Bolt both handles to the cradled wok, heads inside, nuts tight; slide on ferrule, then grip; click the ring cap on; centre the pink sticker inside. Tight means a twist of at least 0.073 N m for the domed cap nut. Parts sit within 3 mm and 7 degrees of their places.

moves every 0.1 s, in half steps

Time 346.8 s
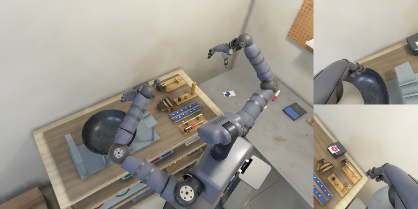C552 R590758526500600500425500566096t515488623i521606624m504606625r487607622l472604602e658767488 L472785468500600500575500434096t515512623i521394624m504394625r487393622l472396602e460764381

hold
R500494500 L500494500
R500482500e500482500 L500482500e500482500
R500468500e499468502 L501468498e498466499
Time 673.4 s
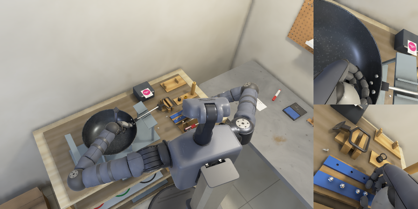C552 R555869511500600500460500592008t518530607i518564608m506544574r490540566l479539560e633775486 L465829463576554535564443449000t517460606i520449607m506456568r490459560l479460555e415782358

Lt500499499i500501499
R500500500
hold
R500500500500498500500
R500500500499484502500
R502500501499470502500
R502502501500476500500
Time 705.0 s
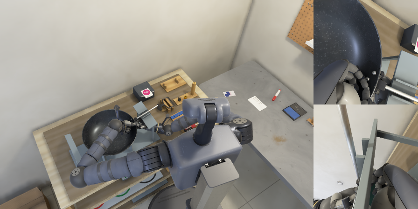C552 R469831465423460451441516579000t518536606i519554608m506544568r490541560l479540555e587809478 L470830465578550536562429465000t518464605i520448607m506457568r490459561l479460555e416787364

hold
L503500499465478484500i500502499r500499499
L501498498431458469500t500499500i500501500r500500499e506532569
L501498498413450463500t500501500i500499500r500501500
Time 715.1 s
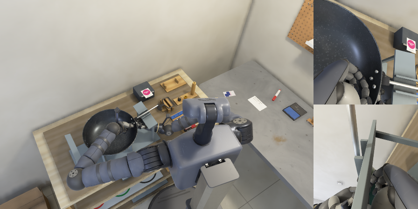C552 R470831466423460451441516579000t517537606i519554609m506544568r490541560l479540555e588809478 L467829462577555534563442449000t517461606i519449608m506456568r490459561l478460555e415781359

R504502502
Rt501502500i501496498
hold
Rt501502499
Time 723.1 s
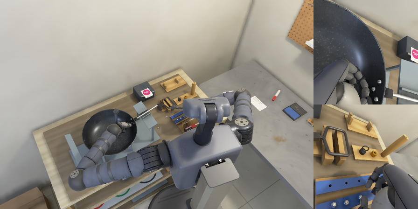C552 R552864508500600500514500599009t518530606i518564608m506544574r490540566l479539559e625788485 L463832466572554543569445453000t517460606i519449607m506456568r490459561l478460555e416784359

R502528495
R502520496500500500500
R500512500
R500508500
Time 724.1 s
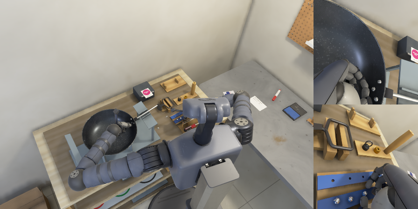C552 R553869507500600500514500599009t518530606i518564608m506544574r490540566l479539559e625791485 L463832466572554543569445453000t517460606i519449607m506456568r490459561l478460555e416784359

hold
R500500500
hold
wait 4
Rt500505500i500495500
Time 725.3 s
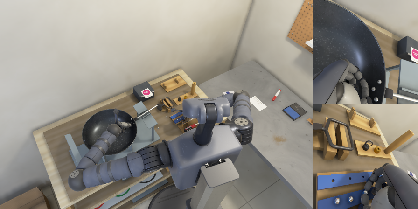C552 R553869508500600500514500599001t518535606i519558608m506544574r490540566l479539559e624790485 L463832466572554543569445453000t517460606i519449607m506456568r490459561l478460555e416784359

Rt500501500i500495500
Rt500502500i500495500
Rt500500499i500499499
Rt500501499i500499499m500500497r500500498l500501498
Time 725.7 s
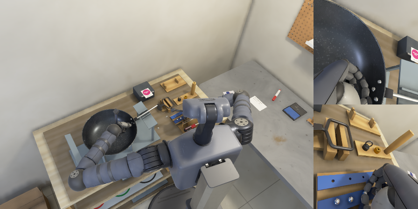C552 R553869508500600500514500599000t518535606i519555608m506544574r490540566l479539559e624790485 L463832466572554543569445453000t517460606i519448607m506456568r490459561l478460555e416784359

Rr500500497l500500497
Rt500503499i500497499m500500497
Rm500500497r500500497l500500498
Rm500500497l500501498
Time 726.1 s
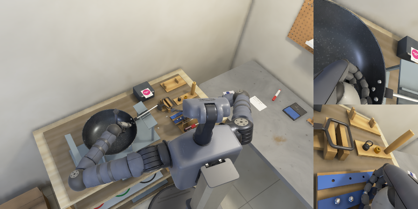C552 R553869508500600500514500599000t517535606i519554607m507544570r490540562l479539556e624790485 L463832466572554543569445453000t517460606i519448607m506456568r490459561l478460555e416784359

Rm500500497r500501498
hold
R500500500
R500496500
R500494500
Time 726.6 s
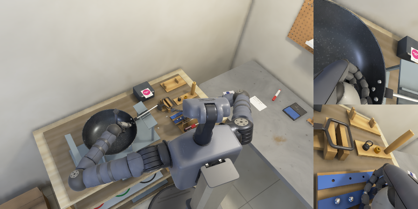C552 R553869507500600500514500599000t517535606i519554608m507544568r490541561l478540555e624790485 L463832466572554543569445453000t517460606i519448607m506456568r490459561l478460555e416784359

R500492500i500498499
R500494500
R500496500
hold
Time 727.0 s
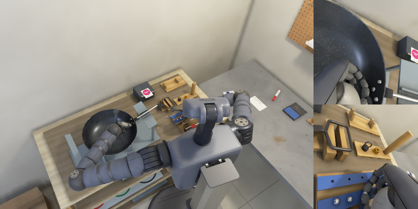C552 R553867508500600500514500599000t517535606i519554608m507544568r490541561l478540555e625790485 L463832466572554543569445453000t517460606i519448607m506456568r490459561l478460555e416784359

hold
hold
R500478500
R498456499501498503500
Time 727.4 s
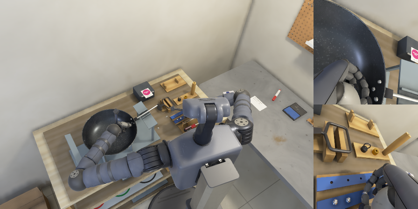C552 R552864508500600500514500599000t517535606i519554608m507544568r490541561l478540555e625789485 L463832466572554543569445453000t517460606i519448607m506456568r490459561l478460555e416784359

R488446497500496511500
R477450492495492520500
R464460488493488530500e527482494 Li500502499
R456472487493486536500e528490491
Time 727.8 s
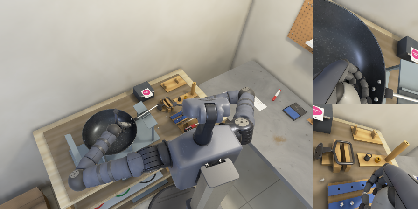C552 R546854505483598496507505600000t517535606i519554608m507544568r490541561l478540555e630785485 L463832466572554543569446453000t517460606i519449607m506456568r490459561l478460555e416784359

R451480487489484539500e529496489
R451482487488484541500
R453480488489484539500
R451480487487484538500
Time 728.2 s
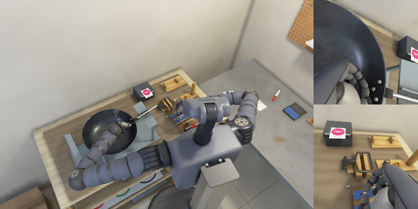C552 R534850502457589484492513599000t517535606i519554608m507544568r490541561l478540555e635785482 L463832466572554543569445453000t517460606i519449607m506456568r490459561l478460555e416784359

R451482487485484539500
R450482489485484539500
R450482489484484536500
R449484486482484536500e492504503
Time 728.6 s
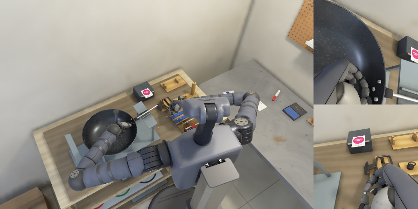C552 R522845499437571468475521595000t517535606i519554608m507544568r490541561l478540555e637788481 L463832466572554543569445453000t517460606i519449607m506456568r490459561l478460555e416784359

R448484488481484537500e485498509
R448482488479484537500
R447482487480484535500
R447484487479486532500
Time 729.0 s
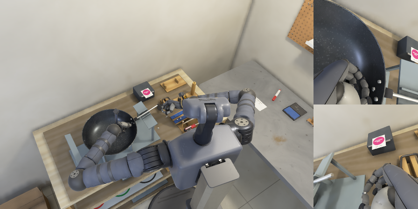C552 R510841495427546450458526587000t517535606i519554608m507544568r490541561l478540555e631786484 L463832466572554543569446453000t517460606i519449607m506456568r490459561l478460555e416784359

R458486492483488528500
R470488498489492519500
R486494498493496510500
hold
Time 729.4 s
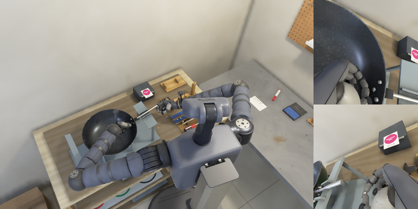C552 R505839494425533443450527582000t517535606i519554608m507544568r490541561l478540555e620775490 L462832466572554543569445453000t517460606i519449607m506456568r490459561l478460555e416784359

hold
hold
R484504491498500505500
R465508480492500512500
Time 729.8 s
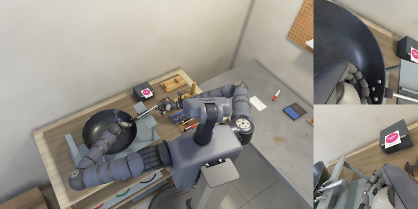C552 R503839492424530443449527582000t517535606i519554608m507544568r490541561l478540555e620777490 L463832466572554543569446453000t517460606i519449607m506456568r490459561l478460555e416784359

R447514467487500518500
R435516460484500526500
R435512460483500528500
R441506465483500528500 Lt500499499
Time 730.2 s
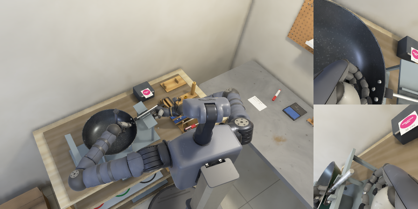C552 R489841484420509440444527578000t517535606i519554608m507544568r490541561l478540555e610790488 L463832466572554543569445453000t517460606i519449607m506456568r490459561l478460555e416784359

R446502469485500528500
R449502468485502528500
R452498470487506529500
R454494471491508529500
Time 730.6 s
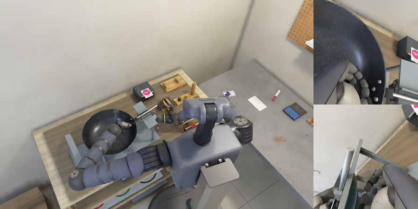C552 R478840477420485442440522577000t517535606i519554608m507544568r490541561l478540555e600802484 L463832466572554543569445453000t517461606i519449607m506456568r490459561l478460555e416784359

R456492471494510528500e457554465
R459490475496512529500e456550462
R465492480496510524500
R476496485497508516500
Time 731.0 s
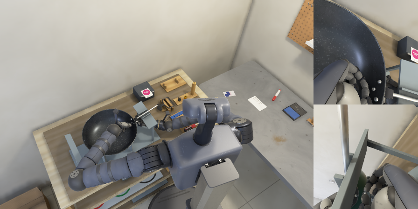C552 R470837473421468448442513581000t517535606i519554608m507544568r490541561l478540555e590813476 L463832466572554543569445453000t517461606i519449607m506456568r490459561l478460555e416784359

R489498491499504508500
R497498497
hold
hold
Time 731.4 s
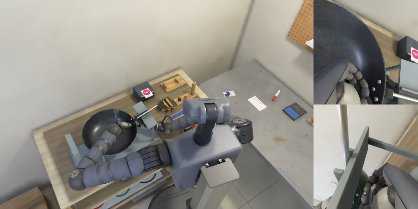C552 R469837472421466450443512581000t517535606i519554608m507544568r490541561l478540555e589815474 L463832466572554543569445453000t517461606i519449607m506456568r490459561l478460555e416784359

L502502505
L507502510
L510502511t500498499
L510504511
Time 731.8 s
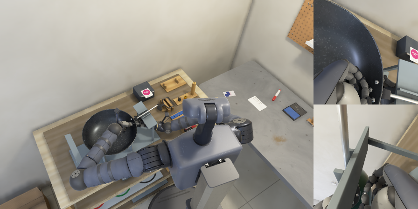C552 R469837472421466450443512581000t517535606i519554608m507544568r490541561l478540555e589815474 L464833468572554543569445453000t517461606i519449607m506456568r490459561l478460555e416787361

L507502508
L505502504
L504502502
L504502502
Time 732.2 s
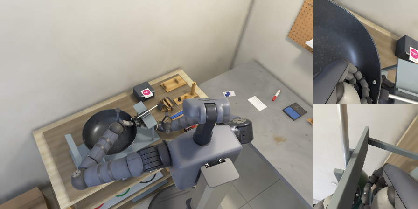C552 R469837472421466450443512581000t517535606i519554608m507544568r490541561l478540555e589815474 L465833469572554543569445453000t517461606i519449607m506456568r490459561l478460555e417789362

hold
L504502502
Lt501497499i501503499
Lt501495498i501505498m500500499r500499499l500500499
Lt501494497i501506497m500499498r500499498l500499498
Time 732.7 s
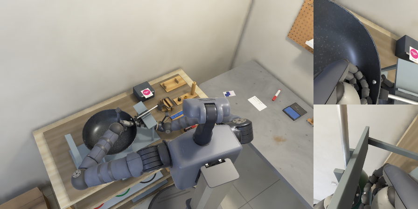C552 R469837472421466450443512581000t517535606i519554608m507544568r490541561l478540555e589815474 L465834469572554543569445453000t517460605i520449607m506456567r490459560l478460555e417790362

Lm500500497r500499497
Lm500500497l501499498
R499496497 Lm500500497r499499498l500499498
R495492496500502500500 Lm500499498r499499498
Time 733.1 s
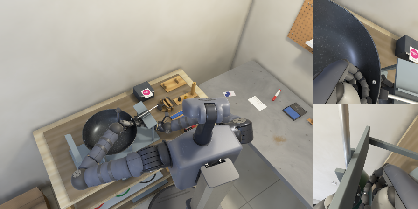C552 R468836472421466450443512581000t517535606i519554608m507544568r490541561l478540555e589815474 L465834469572554543569445453000t517460605i519450607m506456564r490458557l478458552e417790362

R495490496
R495492496 Ll500500499
R497496497
R497498497 L502500501
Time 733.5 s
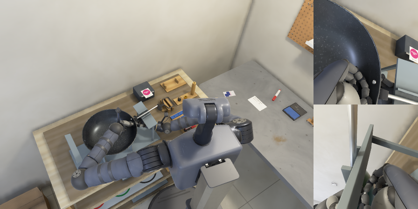C552 R467835471420466450444512582000t517535606i519554608m507544568r490541561l478540555e589815474 L465834469572554543569445453000t517460605i519450607m506455563r490457556l478458551e417790362

R496498498 Lt500498500i500501500m500500499r500499499
R496496498 Lm500500501r500500501l501501501
Lm500501503r500501503l501501502
R498498499 Lt501497499i501502499m500501504r500502504l501501503
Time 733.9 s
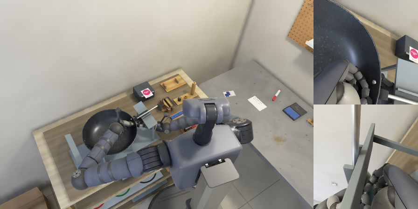C552 R467834470420466450444512582000t517535606i519554608m507544568r490541561l478540555e588815474 L465834469572554543569445453000t517460606i519449607m506456565r490458558l478459552e417790362

Lt501495497i501505497r500501502
Lt501494497m500499499r500499499l500500499
R500500500 Li501506497r500499498l500499498
R498500499 Lm500499498r500499498
R499500497 Lm500500498r500499498l500499499
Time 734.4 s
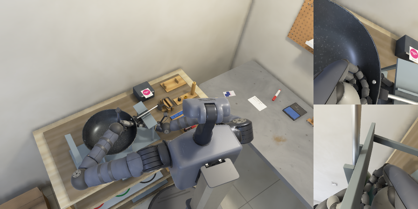C552 R466834470420466450444512582000t517535606i519554608m507544568r490541561l478540555e588815473 L465834469572554543569445453000t517460606i521450607m506455565r490458557l478459552e417790362

R501498498
Lm500500499
R501498503
hold
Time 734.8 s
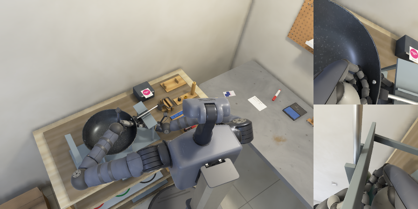C552 R466834470420466450444512582000t517535606i519554608m507544568r490541561l478540555e588815473 L465834469572554543569445453000t517460606i521450607m506455563r490457556l478458551e417790362

R499500502 Lt501498499i499502499m500500499r500500499l500500499
R498500499 Li499501499m500500501r500501501l501501501
Li499501500m500501503r500501502l501501502
Li500502499m500501504r500501503l501501503
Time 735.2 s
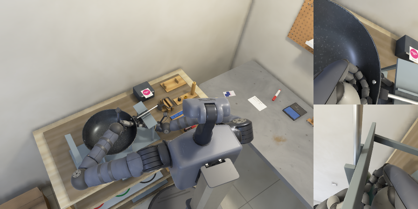C552 R466834470420466450444512582000t517535606i519554608m507544568r490541561l478540555e588815473 L465834469572554543569445453000t517460605i520449607m506455564r490458557l478459552e417790362

Lt501494498i501505498
Li501506497m500499499r500500499l500500499
Lr500499498l500499498
Lt501494497m500499497
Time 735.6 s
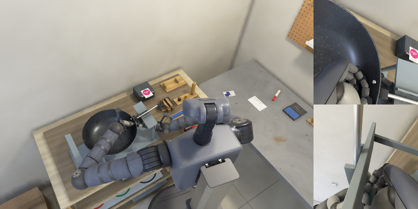C552 R466834470420466450444512582000t517535606i519554608m507544568r490541561l478540555e588815473 L465833469572554543569445453000t517460606i520450607m506455565r490458558l478459552e417790362

Lr500499498
Ll500500499
hold
hold
R501500498
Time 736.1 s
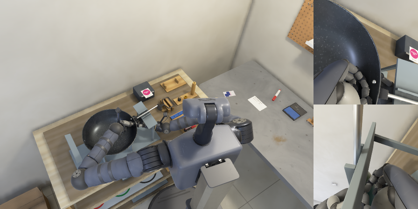C552 R466834470420466450444512582000t517535606i519554608m507544568r490541561l478540555e588815473 L465833469572554543569445453000t517460606i520450607m506455563r490457556l478459551e417790362

Lt501496498i501504498m500500498r500499499l500499499
Lt500499499i500501499m500500501r500500501l501500501
R498500499 Lm500501503r500501502l501501502
Li500501500m500501504r500502503l501501503
